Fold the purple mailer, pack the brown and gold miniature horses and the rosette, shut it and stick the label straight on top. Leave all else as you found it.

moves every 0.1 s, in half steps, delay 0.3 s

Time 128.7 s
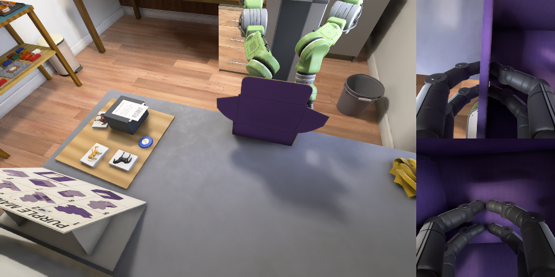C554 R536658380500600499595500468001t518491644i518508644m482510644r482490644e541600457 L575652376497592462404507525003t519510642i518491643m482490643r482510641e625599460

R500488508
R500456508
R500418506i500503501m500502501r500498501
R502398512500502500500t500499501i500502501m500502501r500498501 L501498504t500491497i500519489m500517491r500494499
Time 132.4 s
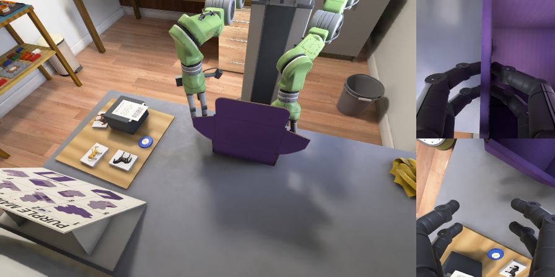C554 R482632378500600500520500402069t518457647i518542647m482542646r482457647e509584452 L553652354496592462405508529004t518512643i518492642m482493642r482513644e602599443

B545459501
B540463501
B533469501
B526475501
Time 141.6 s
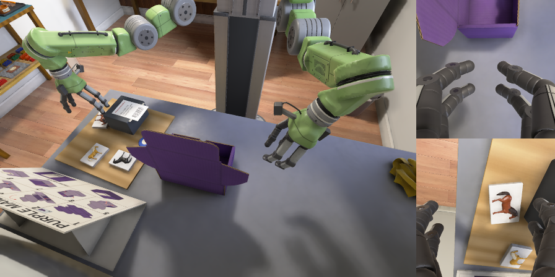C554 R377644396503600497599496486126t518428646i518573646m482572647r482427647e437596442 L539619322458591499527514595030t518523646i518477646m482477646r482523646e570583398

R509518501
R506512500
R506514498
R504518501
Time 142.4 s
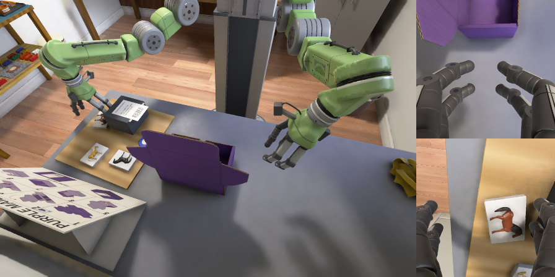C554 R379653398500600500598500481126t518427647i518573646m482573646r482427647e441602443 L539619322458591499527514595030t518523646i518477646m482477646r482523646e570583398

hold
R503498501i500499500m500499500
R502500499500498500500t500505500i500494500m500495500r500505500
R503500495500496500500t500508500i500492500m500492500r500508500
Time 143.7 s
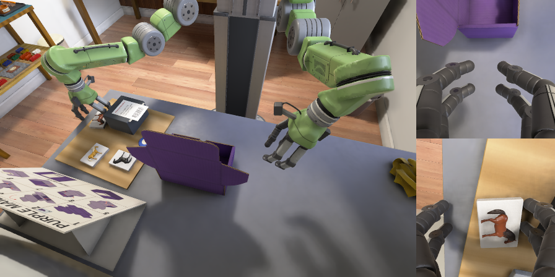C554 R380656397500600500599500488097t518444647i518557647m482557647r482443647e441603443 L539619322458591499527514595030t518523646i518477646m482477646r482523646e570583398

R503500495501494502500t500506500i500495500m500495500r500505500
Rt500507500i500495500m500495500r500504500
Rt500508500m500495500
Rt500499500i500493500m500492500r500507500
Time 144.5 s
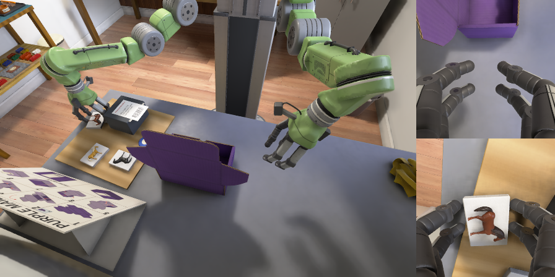C554 R380656395500600500600500493064t518459647i518539646m482540646r482462646e441603442 L539619322458591499527514595030t518523646i518477646m482477646r482523646e570583398

hold
hold
R501468502
R501432502
R506398498498504501500
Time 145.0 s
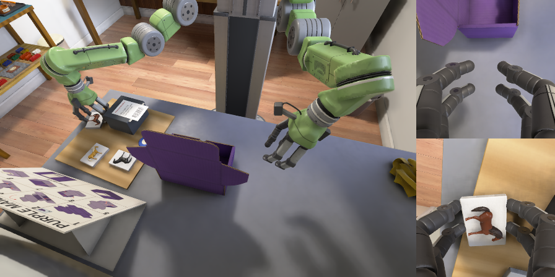C554 R380656395500600500600500493057t518461646i518534646m482536646r482464647e441603442 L539619322458591499527514595030t518523646i518477646m482477646r482523646e570583398

R517392493499510498500
R549420470500532500500
R581458445500556500500
R604484430501572497500
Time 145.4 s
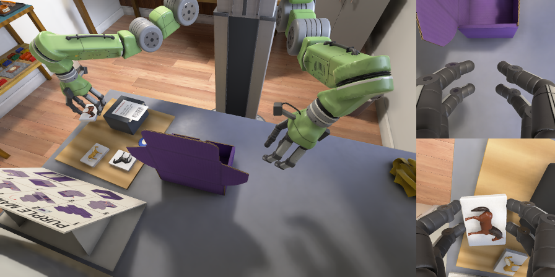C554 R381641394500600500600500491057t518461646i518534646m482536646r482464647e440598441 L539619322458591499527514595030t518523646i518477646m482477646r482523646e570583398

R608492424501576497500
R613496425499578498500
R613496425499578498500e543484476
R611496427499576498500
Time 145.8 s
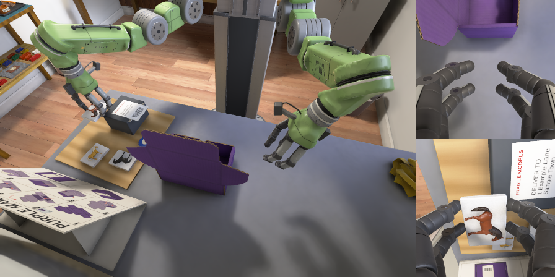C554 R397633383500600500588500452057t518461646i518534646m482536646r482464647e447590439 L539619322458591499527514595030t518523646i518477646m482477646r482523646e570583398

R611496427499574498500
R614496430497568499500
R616496434498562501500
R617496440499554498500
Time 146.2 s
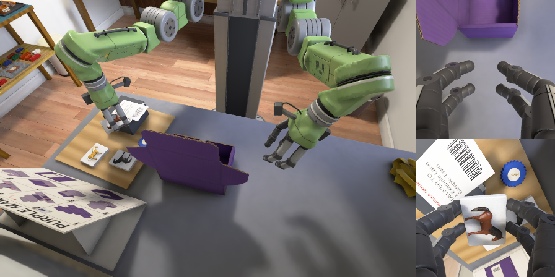C554 R421633367500600501550501413057t518461646i518534646m482536646r482464647e456586434 L539619322458591499527514595030t518523646i518477646m482477646r482523646e570583398

R619498444499548498500
R620500448497540499500
R621500451497534499500e543490463
R622500455499526498500
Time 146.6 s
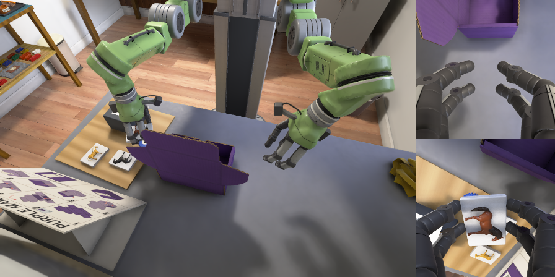C554 R445632353500600501509501400057t518461646i518534646m482536646r482464647e465581428 L539619322458591499527514595030t518523646i518477646m482477646r482523646e570583398

R625500458499520498500
R626502460497518499500
R622504462497516499500
R608510464499514498500
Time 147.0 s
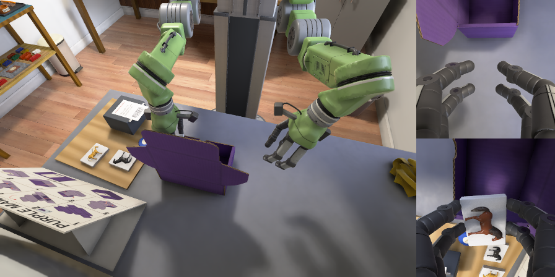C554 R471633343500600501486501401057t518461646i518534646m482536646r482464647e474577420 L539619322458591499527514595030t518523646i518477646m482477646r482523646e570583398

R588522468499512498500
R549548476
R512568484497502499500
R493566492
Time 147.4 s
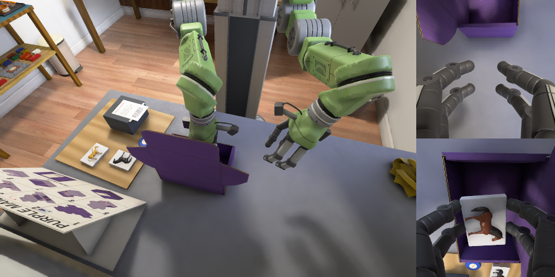C554 R496634334500600501475501403057t518461646i518534646m482536646r482464647e485573412 L539619322458591499527514595030t518523646i518477646m482477646r482523646e570583398

R492554496
R494542500
R497538503
R499536503
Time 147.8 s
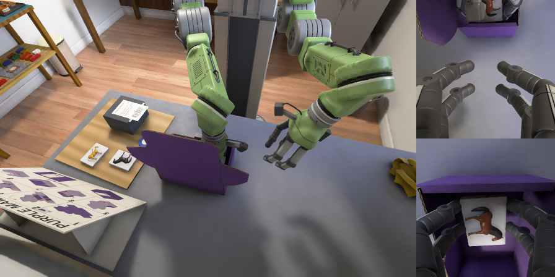C554 R500647331500600501473501404057t518461646i518534646m482536646r482464647e488576407 L539619322458591499527514595030t518523646i518477646m482477646r482523646e570583398

R499534503t500504500i500490498m500490498r500513498
R499520503t500501500i500497500m500496500r500504500
R497506503t500499500i500501500m500501500r500499500
Rt500499500r500499500
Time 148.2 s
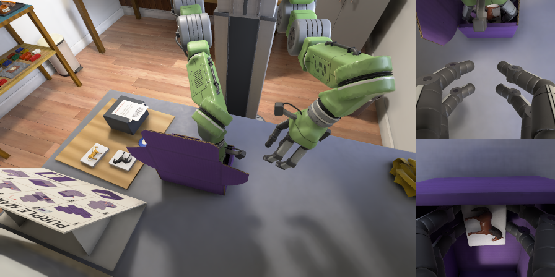C554 R499656331500600500473500404057t518461646i518534646m482536646r482464647e488580406 L539619322458591499527514595030t518523646i518477646m482477646r482523646e570583398

Rt500498500i500502500m500502500r500499500
Rt500498500i500502500m500502500r500498500
Rt500497500i500503500m500503500r500497500
Rt500499500m500503500r500497500
Rr500497500
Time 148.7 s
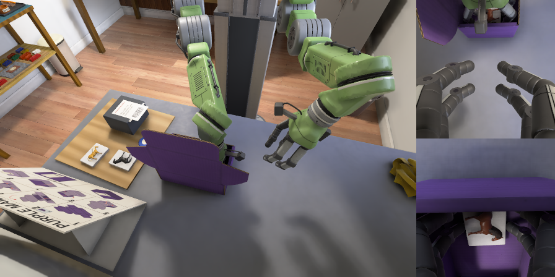C554 R499657331500600500473500404061t518459647i518536647m482538647r482461647e488581406 L539619322458591499527514595030t518523646i518477646m482477646r482523646e570583398

Rt500501500r500497500
hold
Rr500498500
Rm500501500
hold
Rr500500501
hold
Rr500501500
R499484504
R499456504m500499500e499504504 Le499498496
R500428506i500503500m500501500e500502508
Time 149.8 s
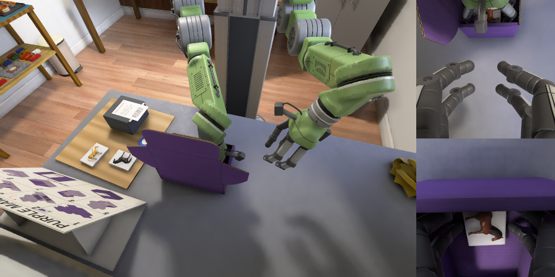C554 R499657330500600500473500404065t518458647i518539647m482541646r482458647e488581406 L539619322458591499527514595030t518523646i518477646m482477646r482523646e570583398

R502414512e500490508
R491410518500498500500e495478510
R468422525500494500500
R434446531502486499500t500496500i500505500m500505500r500495500
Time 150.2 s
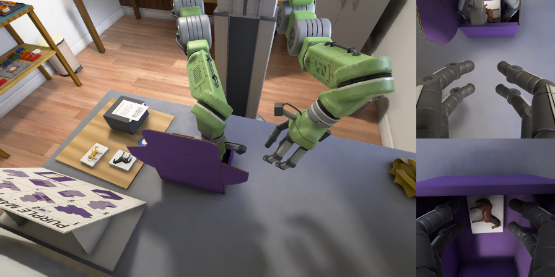C554 R499647331500600500473500404066t518458647i518540647m482541646r482459647e488582408 L539619322458591499527514595030t518523646i518477646m482477646r482523646e570583398

R399474538503478501500
R377492543503474501500
R370498545502472499500m500501500
R369498543500470500500
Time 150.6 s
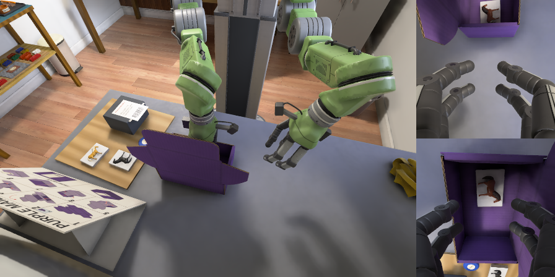C554 R491633336500600499480499402072t518456647i518543647m482544646r482456647e484579412 L539619322457590499527514595030t518523646i518477646m482477646r482523646e570582398

R370498541501468502500
R372496534501464502500
R372496528501458502500e448510502
R371496522501452502500
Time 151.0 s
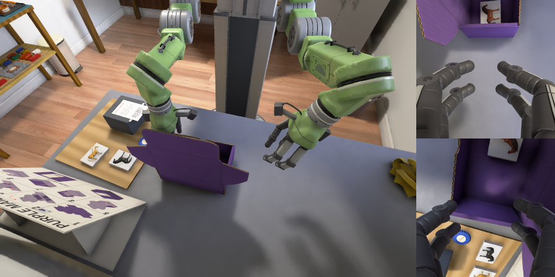C554 R463633344501600499501499400075t518454647i518546647m482546646r482454647e473582420 L539619322458591499527514595030t518523646i518477646m482477646r482523646e570582398

R369498516503446501500
R366494509501440502500
R367496504500434500500
R368494500498430501500
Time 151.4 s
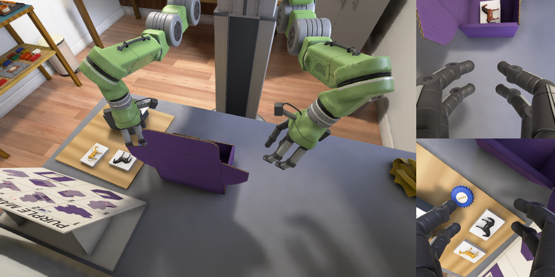C554 R436632349500600500532500405076t518454647i518546647m482546646r482454647e463584422 L539619322458591499527514595030t518523646i518477646m482477646r482523646e570583398

R370494499499428503500
R386500498499436503500
R418512499499452503500
R454526500499470503500
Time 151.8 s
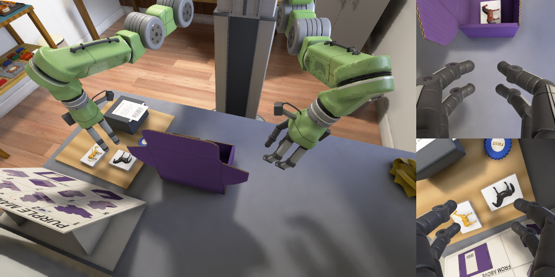C554 R408631350501600501573499431076t518454647i518546647m482546646r482454647e448582416 L539619322458591499527514595030t518523646i518477646m482477646r482523646e570583398

R484538501
R498534501
hold
hold
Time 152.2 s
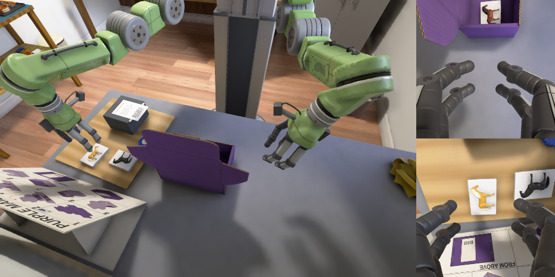C554 R393635350501600501590499457076t518454647i518546647m482546646r482454647e437579412 L539619322458591499527514595030t518523646i518477646m482477646r482523646e570583398

hold
R503500501
R501520502
R499556504e499510503
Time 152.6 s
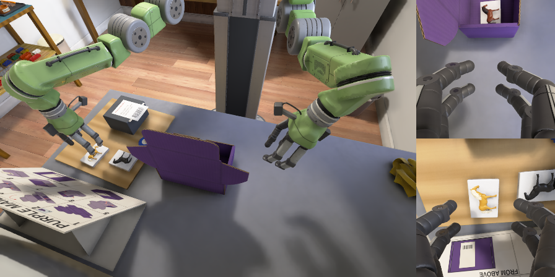C554 R393639349500600500590500457076t518454647i518546647m482546646r482454647e437581412 L539619322458591499527514595030t518523646i518477646m482477646r482523646e570583398

R498572507
R497560505
R499544503
R501534502
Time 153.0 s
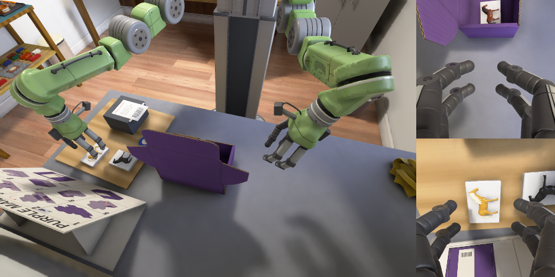C554 R392646350500600501590500456076t518454647i518546647m482546646r482454647e437582412 L539619322458591499527514595030t518523646i518477646m482477646r482523646e570582398

R503522503
R503508503
R503502503
L501500502
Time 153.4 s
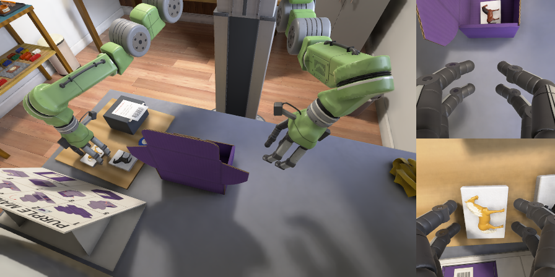C554 R392656350500600501590500456076t518454647i518546647m482546646r482454647e436585412 L539619322458591499527514595030t518523646i518477646m482477646r482523646e570582398

Rt500506500i500494500m500494500r500506500
Rt500511500i500489500m500489500r500511500
Rt500512500i500488500m500488500r500512500
Rt500512500i500488500m500488500r500512500
R501502504t500499500i500500501m500497500r500512500
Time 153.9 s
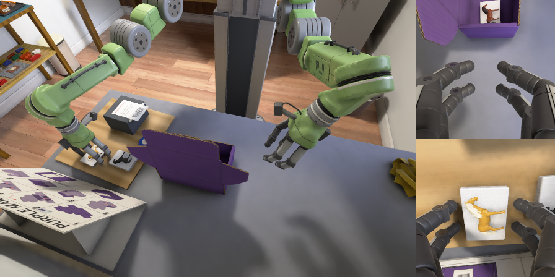C554 R392656350500600500590500456074t518456647i518545646m482545646r482454647e437585412 L539619322458591499527514595030t518523646i518477646m482477646r482523646e570582398

Rt500502500i500496500m500497500r500503500
Rt500506499i500490499m500491499r500507499
Rt500510498i500485497m500485497r500511498
Rt500510498i500484497m500484497r500513498
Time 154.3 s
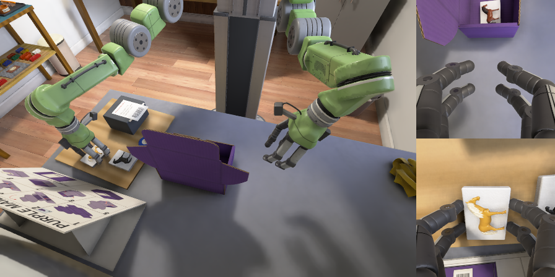C554 R392656350500600500590500456058t518464647i518538647m482537647r482464647e437585412 L539619322458591499527514595030t518523646i518477646m482477646r482523646e570582398

hold
Rr500513498
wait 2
R503468503
R503432503
R501394502498502501500
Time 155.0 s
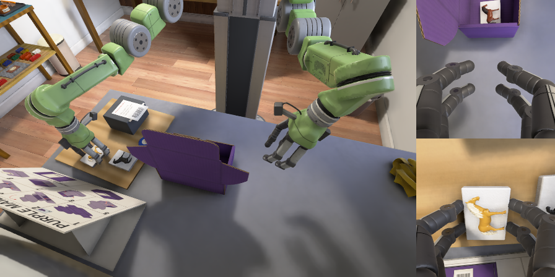C554 R392656350500600500590500456056t518465647i518537646m482536646r482464647e437585412 L539619322458591499527514595030t518523646i518477646m482477646r482523646e570582398

R509382503500506500500
R539404504500526500500
R573444506501548497500
R601478508501566497500
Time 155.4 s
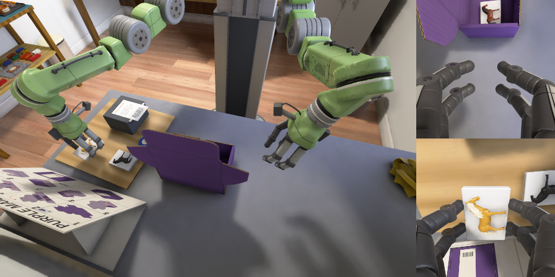C554 R392641350499600499589500455056t518465647i518537646m482536646r482464647e437583413 L539619322458591499527514595030t518523646i518477646m482477646r482523646e570582398

R616492508502578499500
R623502510502582499500
R623502510501582497500
R623504505501578497500
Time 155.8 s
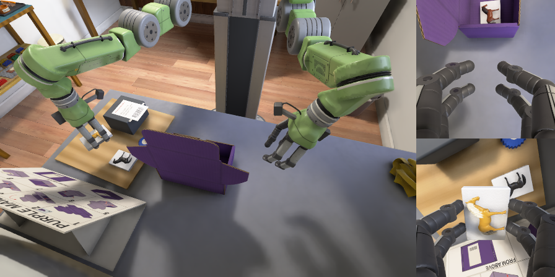C554 R408631351499600499567500426056t518465647i518537646m482536646r482464647e445580416 L539619322458591499527514595030t518523646i518477646m482477646r482523646e570582398

R625502496501572497500
R624504488501560497500e552496505
R626504479499550498500e549498495
R627504470499538498500
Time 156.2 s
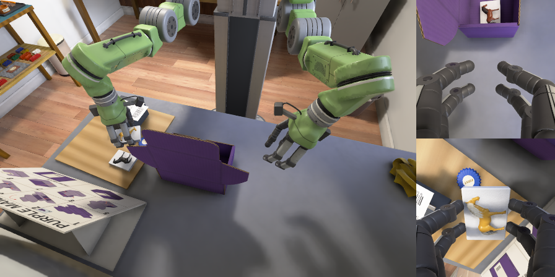C554 R433631352499600500517500401056t518465647i518537646m482536646r482464647e459581423 L539619322458591499527514595030t518523646i518477646m482477646r482523646e570582398

R625504463499528498500
R614512462499522498500e542496466
R596522466499518498500
R555546474
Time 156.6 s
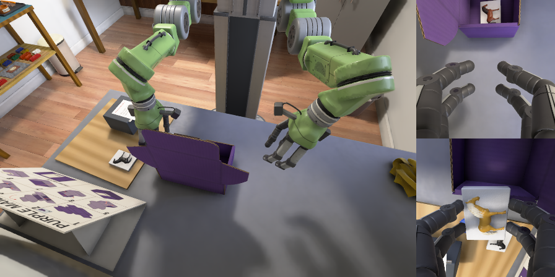C554 R459632346499600500483500401056t518465647i518537646m482536646r482464647e470580423 L539619322458591499527514595030t518523646i518477646m482477646r482523646e570582398

R517564482
R498568492
R494556495
R496546499
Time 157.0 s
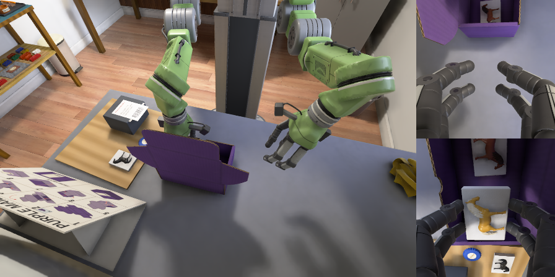C554 R476640339500600501473501404056t518465647i518537646m482536646r482464647e477580417 L539619322458591499527514595030t518523646i518477646m482477646r482523646e570583398

R496540501
R499538503
R499534503t500508498i500489498m500489498r500510498
R499520503t500503500i500496500m500496500r500503500
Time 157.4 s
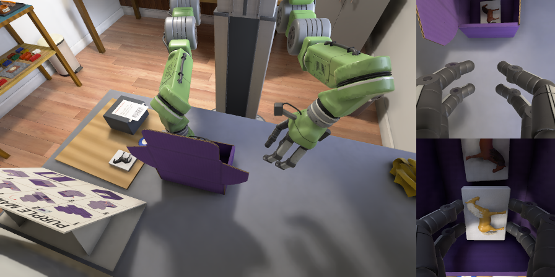C554 R475652338500600500473500404056t518465647i518537646m482536646r482464647e477585415 L539619322458591499527514595030t518523646i518477646m482477646r482523646e570583398

Rt500499500i500501500m500501500r500499500
R499500503500502500500t500499500i500501500m500501500r500499500
Rt500498500i500502500m500502500r500498500
Rt500498500i500502500m500502500r500498500
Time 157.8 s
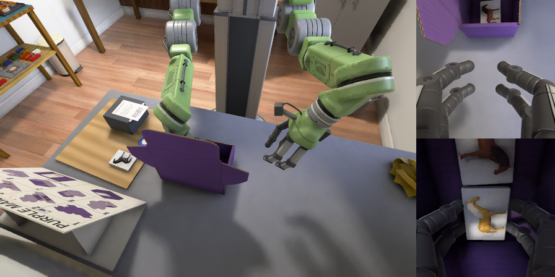C554 R475657338500600500474500404058t518464647i518538647m482537647r482463647e477588415 L539619322458591499527514595030t518523646i518477646m482477646r482523646e570583398

Rt500497500i500503500m500504500r500497500
Ri500504500r500497500
Rm500504500r500496500
Ri500503500
hold
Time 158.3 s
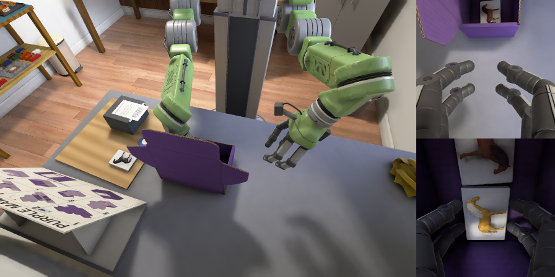C554 R475657338500600500473500404064t518461647i518540647m482540646r482461647e477588415 L539619322458591499527514595030t518523646i518477646m482477646r482523646e570583398

hold
R499470503e500500500 Le499498498
R499440504
R502416508i500498500m500499500r500501500
R500410515m500498500r500502500
R483414526500508500500
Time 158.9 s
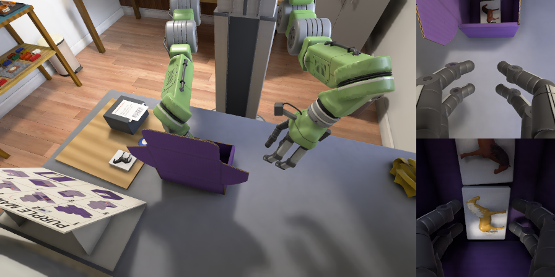C554 R475656338500600500473500404067t518460647i518543647m482542646r482458647e477588415 L539619322458591499527514595030t518523646i518477646m482477646r482523646e570583398

R458430539500520500500i500498500m500498500r500502500
R424458553502534499500
R402480562502548499500
R398494563502558499500
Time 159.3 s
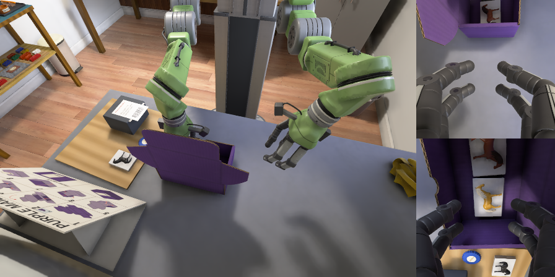C554 R474638340500600499471499404066t518460647i518542647m482541646r482459647e476581418 L539619322458591499527514595030t518523646i518477646m482477646r482523646e570582398

R407498557502566499500
R420500546502572499500
R430502539503576501500
R443508533503572501500
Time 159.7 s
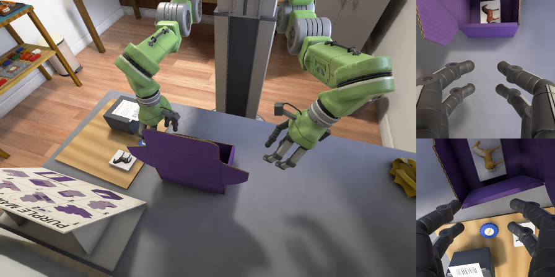C554 R456632352500600499442500418065t518460647i518541647m482540647r482460647e470579428 L539619322458591499527514595030t518523646i518477646m482477646r482523646e570582398

R452512528501560502500
R466520517501536502500
R480526510500516500500
R493518504
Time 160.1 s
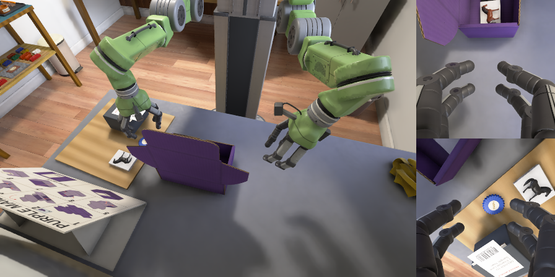C554 R441633360501600500409501459065t518460647i518541647m482540647r482460647e465577433 L539619322458591499527514595030t518523646i518477646m482477646r482523646e570582398

hold
hold
hold
R499530503
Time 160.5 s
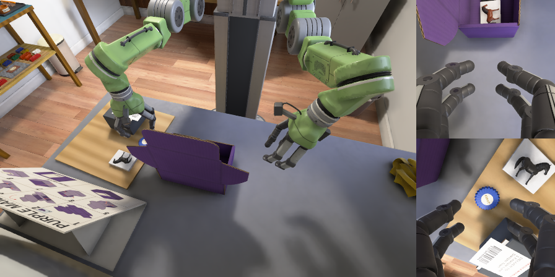C554 R436637362501600500403501475065t518460647i518540647m482540647r482460647e464579434 L539619322458591499527514595030t518523646i518477646m482477646r482523646e570582398

R497564503
R499574503
R499564503
R501552502
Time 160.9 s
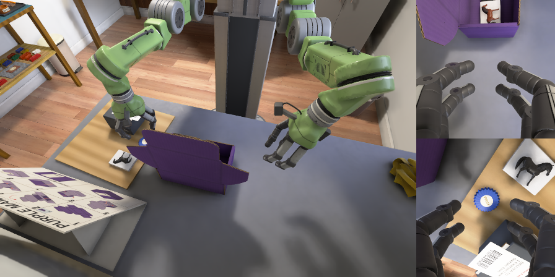C554 R436642362500600500403500475065t518460647i518540647m482540647r482460647e464580434 L539619322458591499527514595030t518523646i518477646m482477646r482523646e570582398

R501540502
R501522502
hold
hold
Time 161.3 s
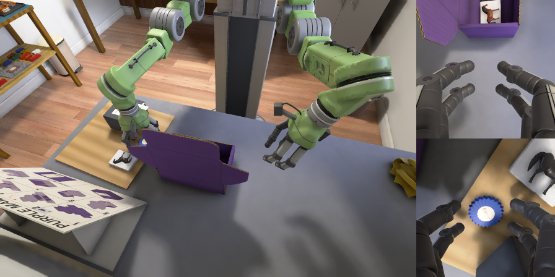C554 R436655362501600500403501475065t518460647i518540647m482540647r482460647e464586434 L539619322458591499527514595030t518523646i518477646m482477646r482523646e570582398

Rt500503500i500497500m500497500r500503500
Rt500508500i500491500m500492500r500508500
Rt500512500i500488500m500488500r500512500
Rt500512500i500488500m500488500r500512500
Rt500513500i500488500m500488500r500512500
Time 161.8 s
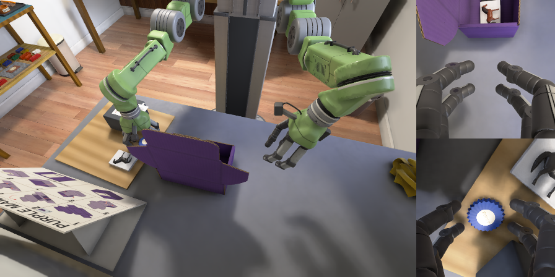C554 R436656362500600500403500475064t518460647i518540646m482540646r482460647e464587434 L539619322458591499527514595030t518523646i518477646m482477646r482523646e570582398

Rt500513500i500488500m500488500r500512500
Rt500501499i500489500m500496500r500512500
Rt500502499i500498499m500495499r500503499
Rt500505498i500496498m500490497r500507497
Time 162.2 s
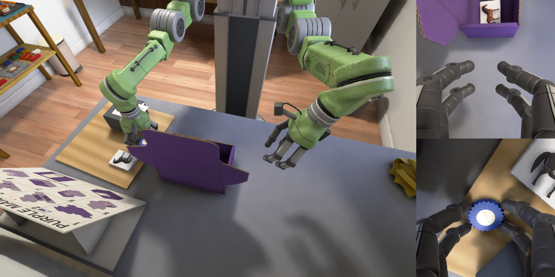C554 R436656362500600500403500475036t518475647i518527647m482528646r482472647e464587434 L539619322458591499527514595030t518523646i518477646m482477646r482523646e570582398

hold
hold
Rt500503499
hold
hold
